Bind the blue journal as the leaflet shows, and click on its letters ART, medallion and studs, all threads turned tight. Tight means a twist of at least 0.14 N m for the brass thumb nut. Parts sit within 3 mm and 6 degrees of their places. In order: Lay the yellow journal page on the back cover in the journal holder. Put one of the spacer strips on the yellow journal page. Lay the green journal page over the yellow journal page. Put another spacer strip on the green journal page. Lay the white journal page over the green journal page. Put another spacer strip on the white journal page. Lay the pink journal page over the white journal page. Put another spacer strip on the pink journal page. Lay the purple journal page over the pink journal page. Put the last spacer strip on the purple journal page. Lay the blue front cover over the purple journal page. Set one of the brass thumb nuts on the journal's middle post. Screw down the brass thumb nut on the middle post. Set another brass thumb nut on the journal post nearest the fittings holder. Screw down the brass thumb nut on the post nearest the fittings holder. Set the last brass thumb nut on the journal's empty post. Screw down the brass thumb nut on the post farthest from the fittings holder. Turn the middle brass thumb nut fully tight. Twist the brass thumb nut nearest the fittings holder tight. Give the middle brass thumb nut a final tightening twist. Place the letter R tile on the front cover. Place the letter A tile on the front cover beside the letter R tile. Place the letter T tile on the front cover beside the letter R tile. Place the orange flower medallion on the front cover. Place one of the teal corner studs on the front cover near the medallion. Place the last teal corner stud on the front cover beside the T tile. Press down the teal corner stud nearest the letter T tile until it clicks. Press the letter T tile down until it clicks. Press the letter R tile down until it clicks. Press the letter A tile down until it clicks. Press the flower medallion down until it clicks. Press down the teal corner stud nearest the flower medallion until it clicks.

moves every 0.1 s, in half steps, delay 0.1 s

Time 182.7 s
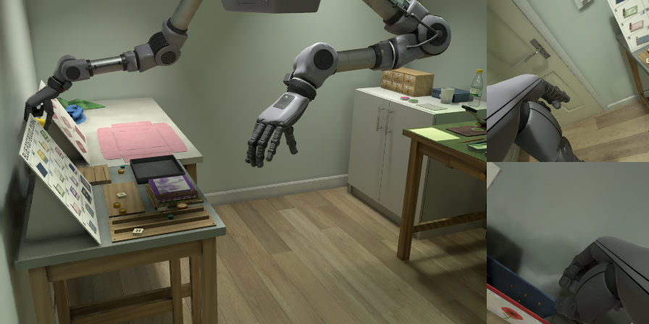C519 R330603634495600498406495465015t515532624i522562626m505561626r489540566l473537560e432542661 L518582497500600500582500558096t515512623i526395624m505394625r484394622l460398603e611523546

hold
R500500500
hold
hold
R498500499
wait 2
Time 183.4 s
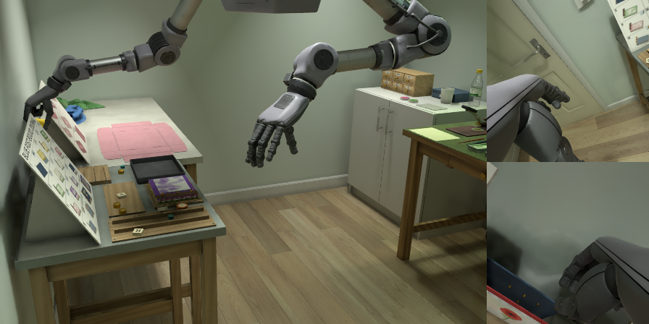C519 R329603633495600498406495465015t515532624i522562626m505561626r489540566l473537560e432542660 L518582497500600500582500558096t515512623i526395624m505394625r484394622l460398603e611523546

hold
R497524498
R494548498499502502500
R494556498
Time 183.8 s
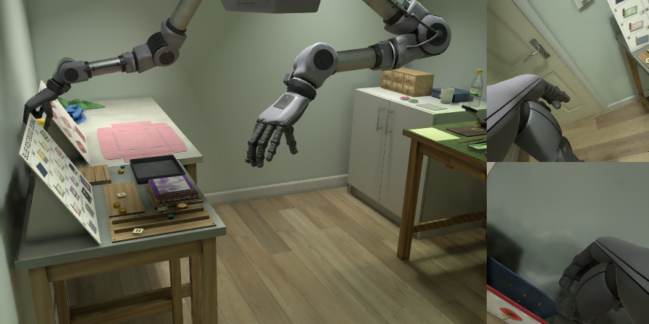C519 R329608633495600498406494466015t515532624i522562626m505561626r489540566l473537560e431543657 L518582497500600500582500558096t515512623i526395624m505394625r484394622l460398603e611523546

R493552500
R494548498502500501500
R498540499
R500528500
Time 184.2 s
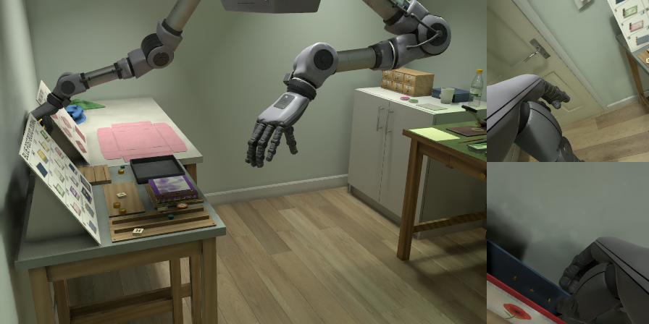C519 R328618633494600498406494466015t515532624i522562626m505561626r489540566l473537560e428543649 L518581497500600500582500558096t515512623i526395624m505394625r484394622l460398603e611523546

R500518500
hold
R502504501
hold
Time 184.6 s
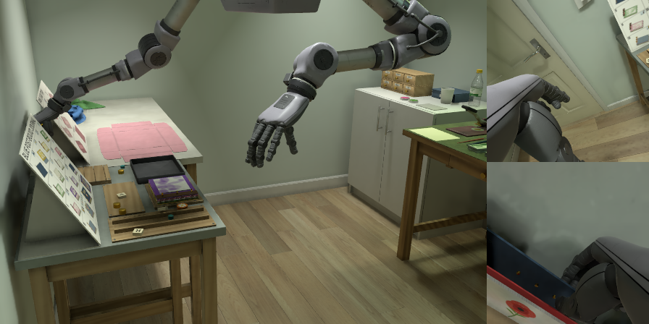C519 R327621633494600498406494466013t515533624i522561626m505561626r489540566l473537560e427542648 L517582497500600500582500558096t515512623i526395624m505394625r484394622l460398603e611523546

Rt500501501i500497500m500498500
Rt500504501i499494500m500494500
Rt500505500i499494500
Rt500507499i499493499m500494499
Rt500506499m500499499
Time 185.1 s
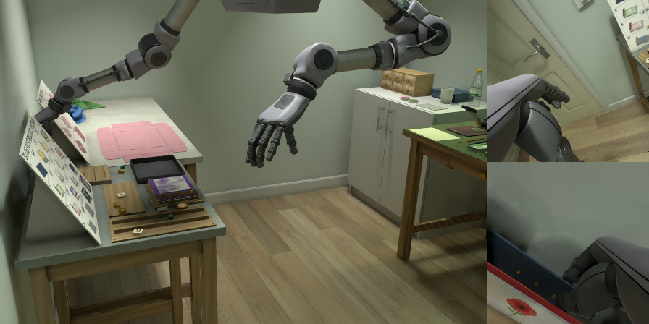C519 R328621633494600498406494466003t515538625i521556626m505556626r489540566l473537560e427542648 L517582497500600500582500558096t515512623i526395624m505394625r484394622l460398603e611523546

Rt500505500i500499500
Rt500504499i500496499m500497499r500500499
Rt501513495i499491497m500491497r500500497l500500498
Rt503521490i499486494m500487494
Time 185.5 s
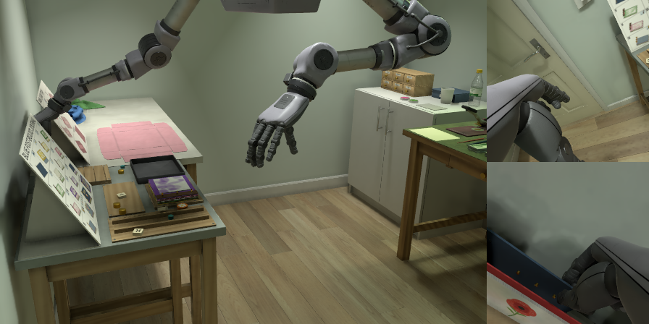C519 R328621633494600498406494466000t515541624i521554626m505554625r489540564l473538559e427542648 L518582497500600500582500558096t515512623i526395624m505394625r484394622l460398603e611523546

R500498500t503523489i499486494r500500497l500500497
R499488502t503524489i499485494m500488494r500500497
R499472502r500500497l500500498
R501452506r500500497l500500498
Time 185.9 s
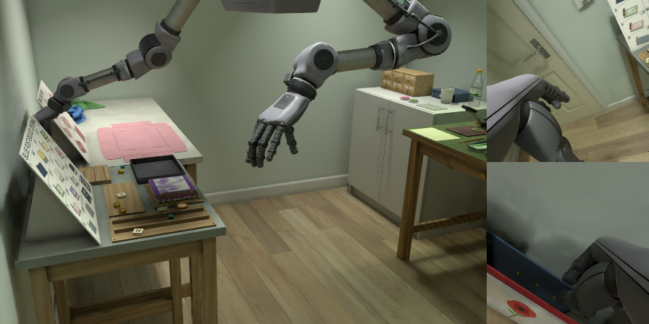C519 R327618633494600498406494466000t515541624i521553626m505553625r489540561l473537556e428543649 L518581497500600500582500558096t515512623i526395624m505394625r484394622l460398603e611523545

R503434502r500500497l500500498
R504418501
R504410501r500501498l500501498
R505408503
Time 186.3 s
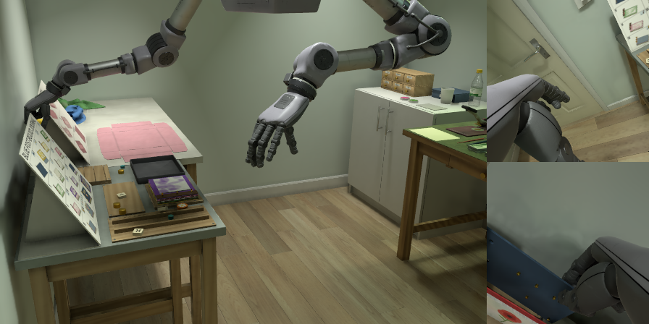C519 R328601633494600499406494466000t515541624i521553626m505553625r489540558l473538554e432542660 L518582497500600500582500558096t515512623i526395624m505394625r484394622l460398603e611523545

R503410502
R502432501t504524489r500501499l500501498
R502458501
R502482501
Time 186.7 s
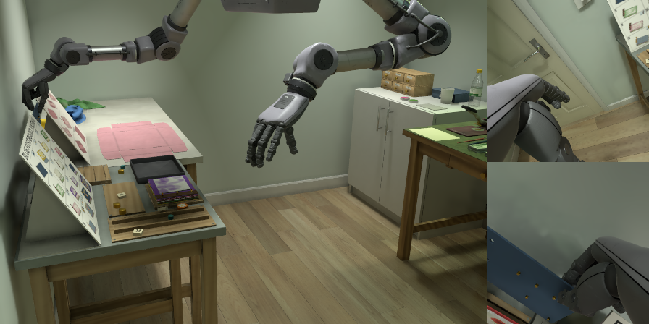C519 R329586634494600498406494466000t515541624i521553626m505553625r488542557l472539552e432538669 L518582497500600500582500558096t515512623i526395624m505394625r484394622l460398603e611523545

R500494500r500501499l500501499
R498500499498498499500
R500500500
hold
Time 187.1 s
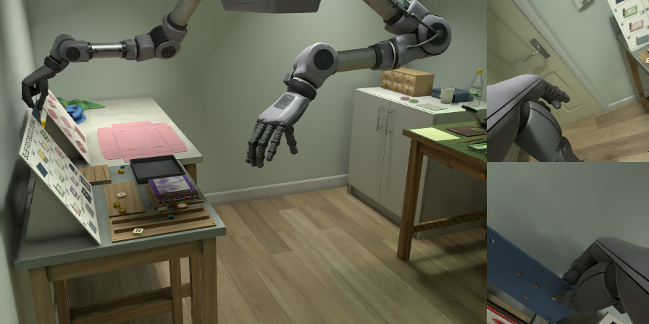C519 R329586634495600498406494465000t515541624i521553626m505553625r488542556l472540551e432537669 L518582497500600500582500558096t515512623i526395624m505394625r484394622l460398603e611523546

R505498503500502497500
R524494517500506490500
R552492534498512482500
R582498551498518469500
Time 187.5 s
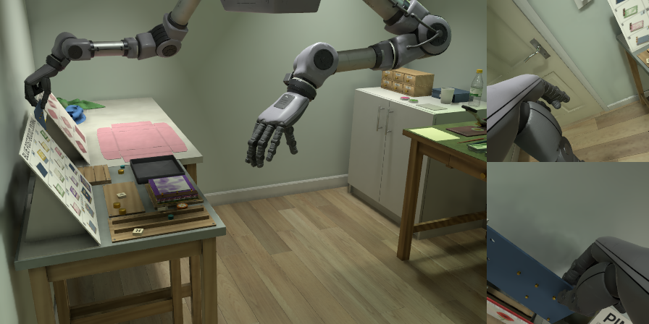C519 R335585638502600497405501470000t515541624i521553626m505553625r488542556l472540551e434534676 L517581497500600500582500558096t515512623i526395624m505394625r484394622l460398603e611523545

R599506558496524460500
R607516556497526456500
R611530552496528453500
R609542543495530452500i499485493m500490495
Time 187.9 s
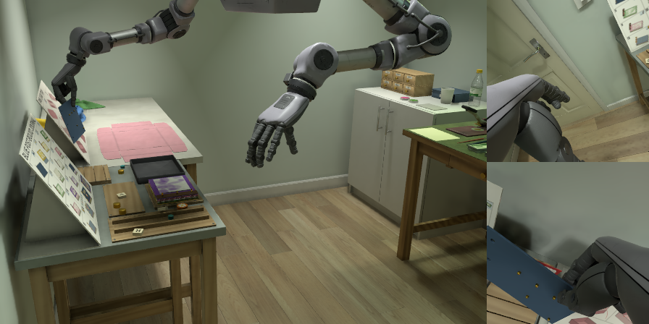C519 R359588649531595492405530488000t515541624i521553626m505553625r488542556l472540551e438518696 L518582498500600500582500558096t515512623i526395624m505394625r484394622l460398603e611523545

R608552538493530451500
R604566530496530450500
R592574519496526453500
R567562506495520465500
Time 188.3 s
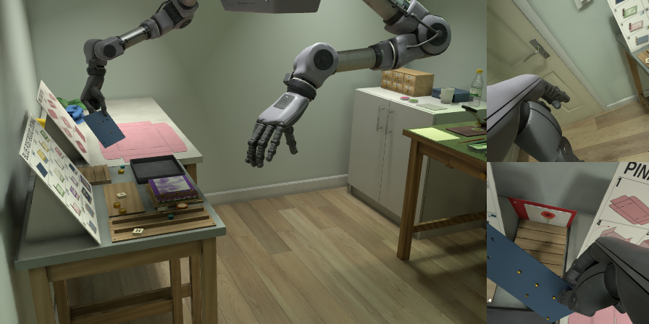C519 R384603655561576477423564506000t515541624i521553626m505553625r488542556l472540551e443518698 L518582497500600500582500558096t515512623i526395624m505394625r484394622l460398603e611523546

R539540501498512479500
R514516500
hold
hold
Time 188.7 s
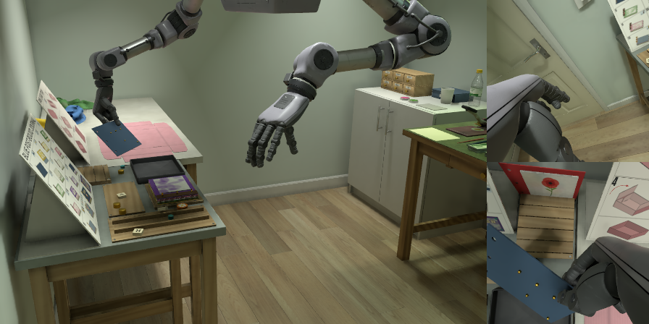C519 R387606655564572475427568509000t515541624i521553626m505553625r488542556l472540551e445523696 L518582497500600500582500558096t515512623i526395624m505394625r484394622l460398603e611523546

hold
hold
B499500505
B496500513
B493500523
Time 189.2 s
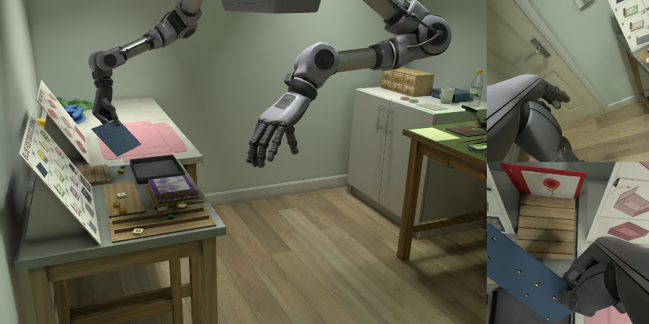C519 R387606653565573476427568507000t515541624i521553626m505553625r488542556l472540551e444523695 L520582498500600500581500559096t515512623i526395624m505394625r484394622l460398603e612523548

B491500532
B489500541
B486500549
B484500557
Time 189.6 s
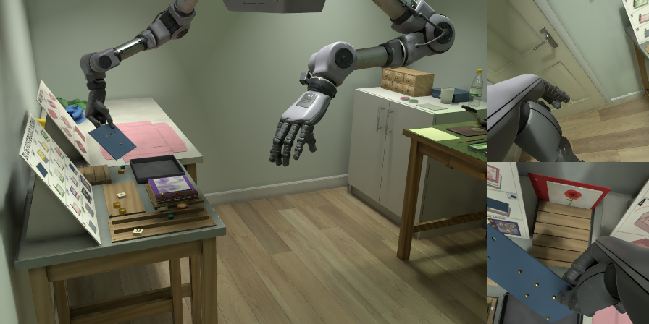C519 R384606640567573484426568499000t515541624i521553626m505553625r488542556l472540551e436523688 L535581502500600500573500568096t515512623i526395624m505394625r484394622l460398603e621523562

B482499564
B480499568
B479499573
B479499576
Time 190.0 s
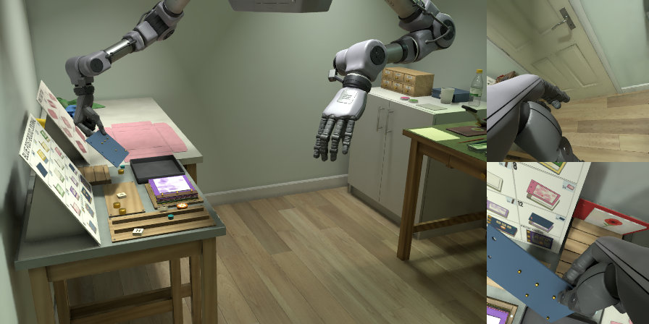C519 R384606618569572499428568484000t515541624i521553626m505553625r488542556l472540551e425523675 L560582513500600500558500582096t515512623i526395624m505394625r484394622l460398603e631523589

B478499578
B477499580
Ri499484493m500491496 B477499580
B477498581
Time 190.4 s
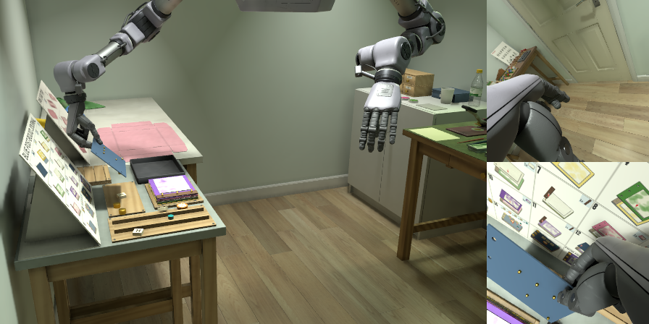C519 R390606591567572515434568467000t515541624i521553626m505553625r488542556l472540551e415523657 L585582532500600500536500593096t515512623i526395624m505394625r484394622l460398603e636523623

B478498578
B478499576
B480499571
B481499567
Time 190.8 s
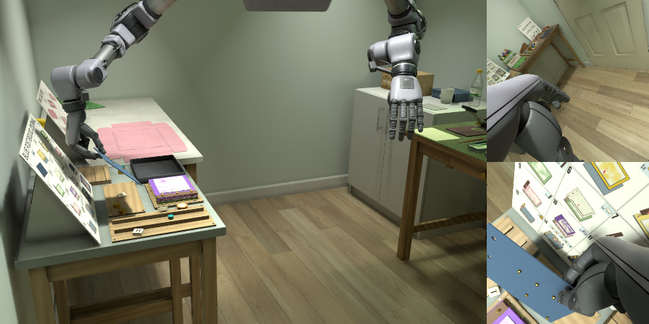C519 R402606566561572532445568452000t515541624i521553626m505553625r488542556l472540551e410523638 L606582558500600500512500599096t515512623i526395624m505394625r484394622l460398603e633523656

B483499560
B485500552
B487500545
B490500536
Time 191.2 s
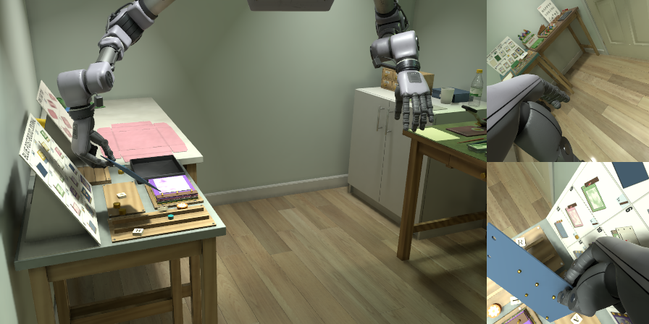C519 R412606553556572541453568444000t515541624i521553626m505553625r488542556l472540551e409523625 L615582576500600500496500600096t515512623i526395624m505394625r484394622l460398603e626523679

B493500527
B495500518
B498500508
hold
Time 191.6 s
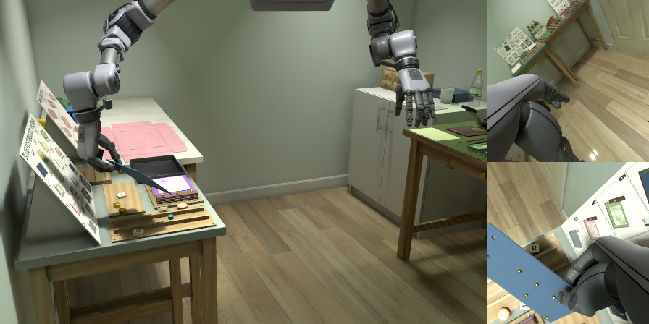C519 R415606549554573543455568441000t515541624i521553626m505553625r488542556l472540551e409523620 L617582582500600500492500600096t515512623i526395624m505394625r484394622l460398603e623523686

hold
hold
R504510530509506494500
R509522560519514487500
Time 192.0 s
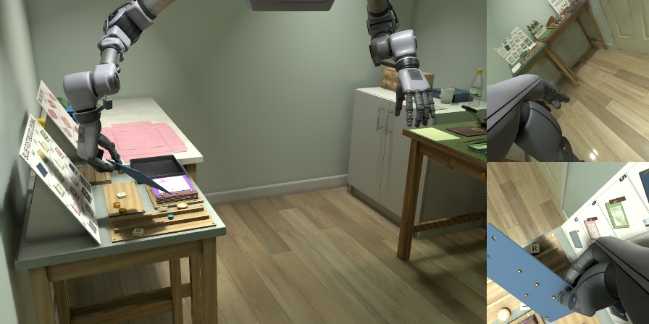C519 R416607551556571544455570444000t515541624i521553626m505553625r488542556l472540551e409522620 L617581581500600500492500600096t515512623i526395624m505394625r484394622l460398603e623523686

R512536590529522479500
R515542606535526475500
R518542613535526475500
R518544616536526474500
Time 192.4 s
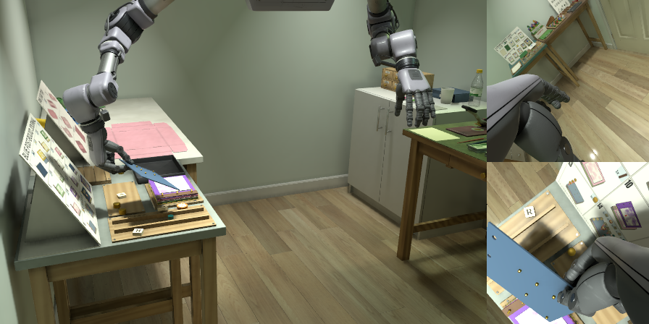C519 R420615573574549546461587470000t515541624i521553626m505553625r488542556l472540551e410522625 L617582581500600500492500600096t515512623i526395624m505394625r484394622l460398603e623523686

R517544618539526473500
R518544616537526475500
R519544614536526474500
R519542612535524475500
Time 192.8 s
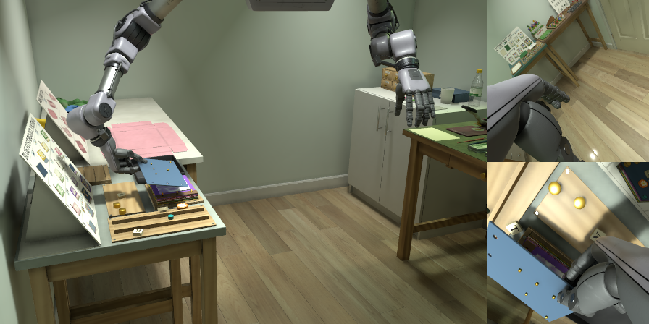C519 R424623599590520539477597503000t515541624i521553626m505553625r488542556l472540551e417530629 L617582581500600500492500600096t515512623i526395624m505394625r484394622l460398603e623523686

R515530582524518483500
R508518547515510489500
R502506518508502496500
hold
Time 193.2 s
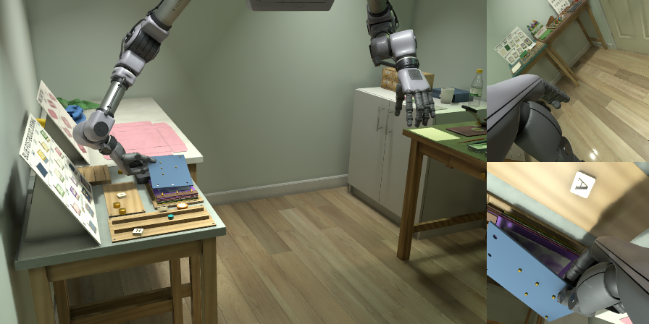C519 R427627611595506532487598518000t515541624i521553626m505553625r488542556l472540551e422536628 L617581581500600500492500600096t515512623i526395624m505394625r484394622l460398603e623523686

R499500502
hold
R501500498
R503502492500498500500
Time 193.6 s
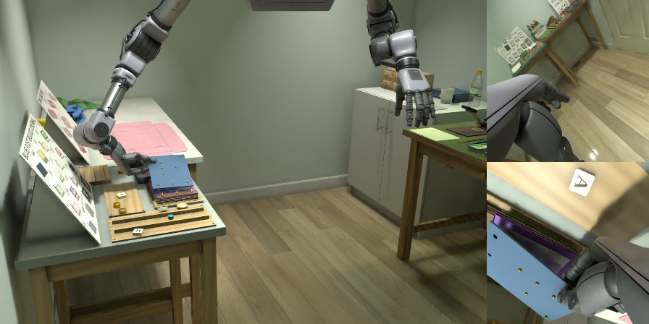C519 R427627611594507532487597518000t515541624i521553626m505553625r488542556l472540551e422536628 L617582581500600500492500600096t515512623i526395624m505394625r484394622l460398603e623523686

R504504483500496497500
R509506474500496497500
R510508473500494497500
R509506477
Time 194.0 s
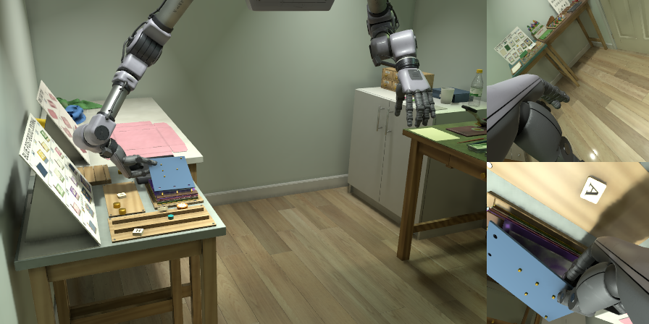C519 R429629606593505536488598517000t515541624i521553626m505553625r488542556l472540551e425539623 L617582581500600500492500600096t515512623i526395624m505394625r484394622l460398603e623523686

R506504482500496497500
R501502491
hold
hold
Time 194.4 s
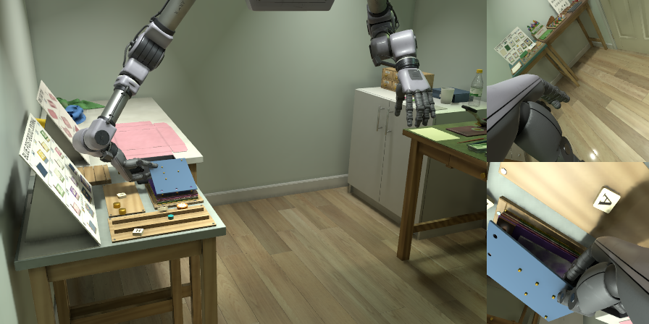C519 R429629604593504537489598517000t515541624i521553626m505553625r488542556l472540551e426540620 L617582581500600500492500600096t515512623i526395624m505394625r484394622l460398603e623523686

hold
R500504500
R500506500501502498500
R501508498503502500500
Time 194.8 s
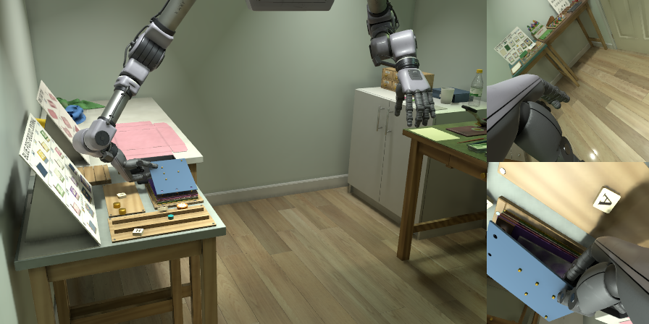C519 R429630604593504536489598518000t515541624i521553626m505553625r488542556l472540551e427541618 L617582581500600500492500600096t515512623i526395624m505394625r484394622l460398603e623523686

R501506498506500502500
R502500497509498504500
R501496496512500504500
R500498497508500503500
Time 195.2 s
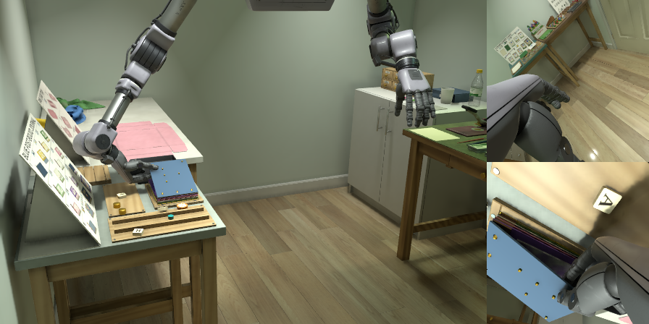C519 R429630603593503536487596525000t515541624i521553626m505553625r488542556l472540551e428542616 L617582581500600500492500600096t515512623i526395624m505394625r484394622l460398603e623523686

hold
R501500498
hold
Rt503519493i499488495m500493497
R500502497498500506500t501506498i500496499m500498499
R500502497495498514500t500499500i500501500m500501500
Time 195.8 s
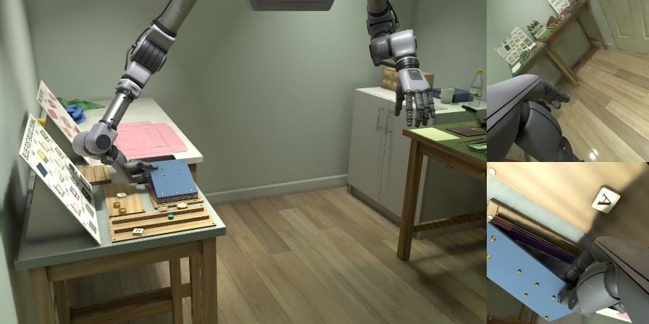C519 R429630603593504537486596525000t515541624i521553626m505553626r488542556l472540551e428542617 L617582581500600500492500600096t515512623i526395624m505394625r484394622l460398603e623523686

R498504499488496521500
R497504500480494525500i500501500
R498504503477494525500t500500499m500501500
R496504502477494525500t500498499i500503499m500503499
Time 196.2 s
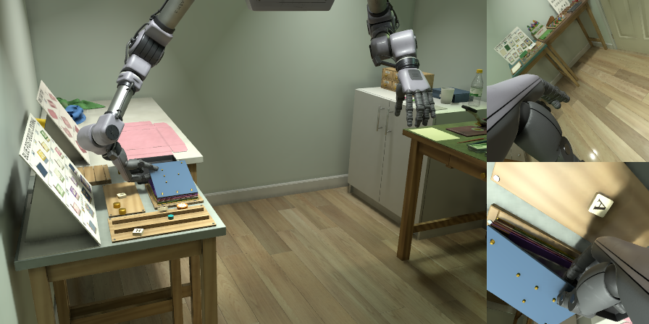C519 R429632603588526539467594511002t515539624i521556626m505555626r488542556l472540551e423536632 L617582581500600500492500600096t515512623i526395624m505394625r484394622l460398603e623523686

R494506501474496523500t500493500i501507499m500507499r500499503l500499502
R493506503472496522500i501507499r500499505l500499504
R492504504471498521500t500496500i500503500m500503500r500499505l500499505
R492504501471498521500t500499500r500499506l500499505
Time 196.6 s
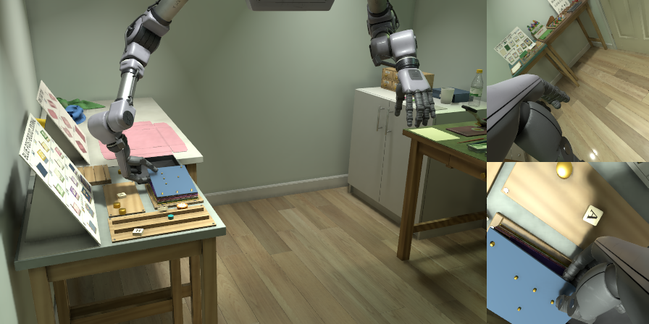C519 R427634604581548534452587492015t515532624i522562625m505562625r488541560l473539554e419528643 L617582581500600500492500600096t515512623i526395624m505394625r484394622l460398603e623523686

R486502500474498519500r500499505l500499504
R483500496481500516500l500499503
R479484492488500514500
R476470488492496511500t500498500i500502500m500502500r500500501l500500501
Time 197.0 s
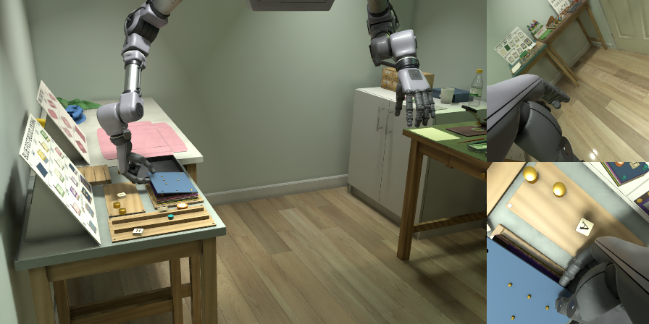C519 R423633602574562527442578479014t515532624i522561625m505561625r489540565l473538559e416521648 L617582581500600500492500600096t515512623i526395624m505394625r484394622l460398603e623523686

R478478469485478511500t500494500i501506500m500506500
R485496452474458513500
R492504443468448514500
R491506444468446514500
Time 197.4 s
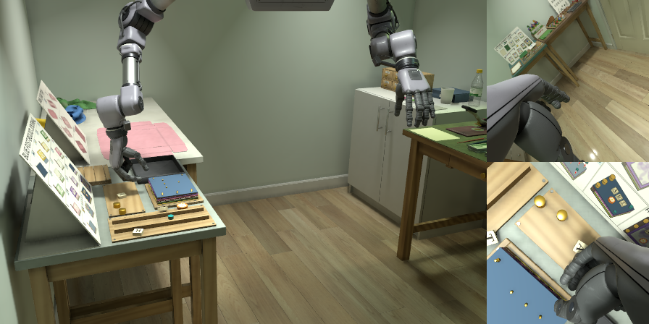C519 R419631593559574533444566450025t515527624i522567625m505567625r489540566l473538559e415520647 L617582581500600500492500600096t515512623i526395624m505394625r484394622l460398603e623523686

R489506446467446516500
R491506444465444515500
R492506445465444515500
R488504447467448516500
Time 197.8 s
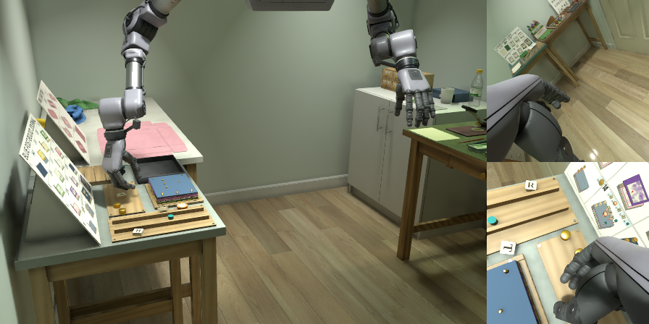C519 R416633583539586533463547420026t515526624i522567625m505567625r489540566l473538559e418525646 L617582581500600500492500600096t515512623i526395624m505394625r484394622l460398603e623523686

R490506449467448516500
R490506449467446516500
R490506449465444515500
R487506449465446515500
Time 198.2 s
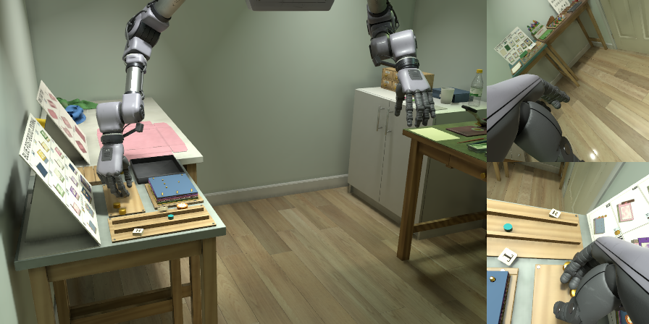C519 R413635571517596521496522403026t515526624i522567625m505567625r489540566l473538559e419528642 L617582581500600500492500600096t515512623i526395624m505394625r484394622l460398603e623523686

R486508451468446514500
R488510455471450514500
R492510470480466511500
R498512489492486504500
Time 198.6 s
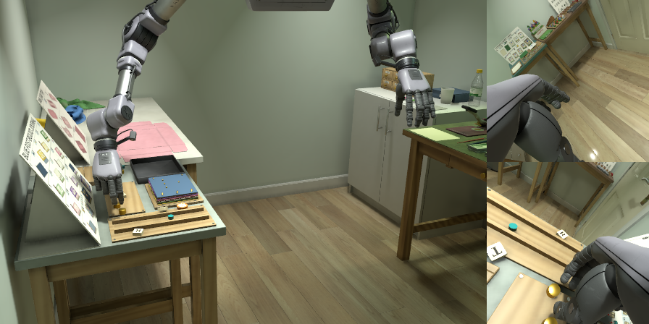C519 R410637560502600502531501405026t515526624i522567625m505567625r489540566l473538559e418530634 L617582581500600500492500600096t515512623i526395624m505394625r484394622l460398603e623523686

R503510500
hold
hold
hold
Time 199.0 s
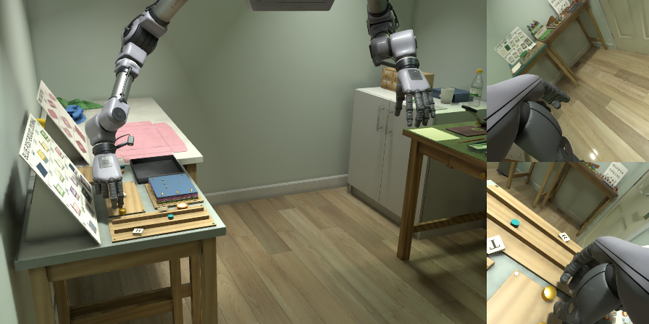C519 R410638559502600500534500406026t515526624i522567625m505567625r489540566l473538559e419531633 L617582581500600500492500600096t515512623i526395624m505394625r484394622l460398603e623523686

hold
R503504502
R508508503
R512510504499500502500
R514512505
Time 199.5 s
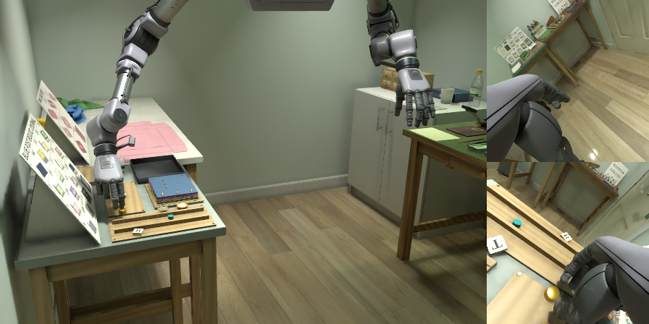C519 R412639560501600500534500406026t515526624i522567625m505567625r489540566l473538559e420532634 L617582581500600500492500600096t515512623i526395624m505394625r484394622l460398603e623523686

R512514504
R509514501
R503514502
R500512500
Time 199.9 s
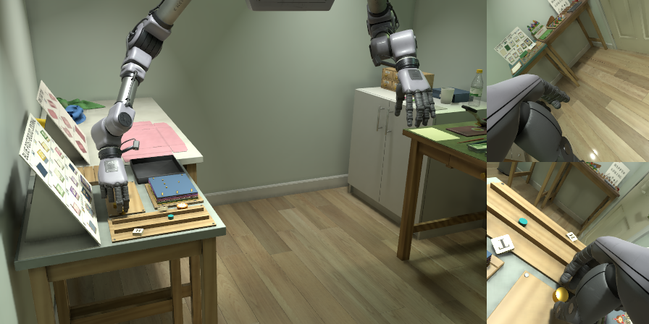C519 R413643561501600500534500406026t515526624i522567625m505567625r489540566l473538559e423535634 L617582581500600500492500600096t515512623i526395624m505394625r484394622l460398603e623523686

R500510497
R500508500
R500504503500498500500
hold
